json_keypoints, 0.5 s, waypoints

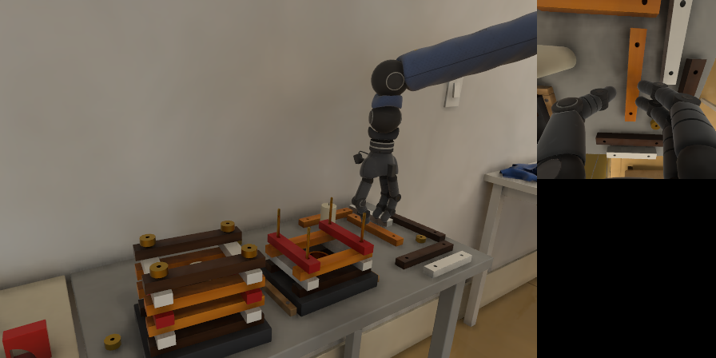R 667 -522 56, 0 0 -100, -30 -95 0, 33, tips 0 -28 177, 15 27 178, -15 27 178. Base. Camera 261 379 456, 63 -72 -31, -75 -66 2
{"arm": {"points": [667.3, -522.3, 176.4, 675.2, -496.8, 56.4, 659.2, -547.0, 56.3], "thumb": [0.0, -28.2, 177.0], "index": [15.2, 27.3, 177.9], "middle": [-15.2, 26.8, 178.4]}, "base": [0.0, 0.0, 0.000]}

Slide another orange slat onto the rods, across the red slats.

{"arm": {"points": [669.4, -535.8, 163.2, 678.2, -510.6, 43.2, 662.2, -561.1, 43.2], "thumb": [0.0, -27.5, 176.9], "index": [15.2, 27.6, 177.8], "middle": [-15.2, 26.9, 178.4]}}
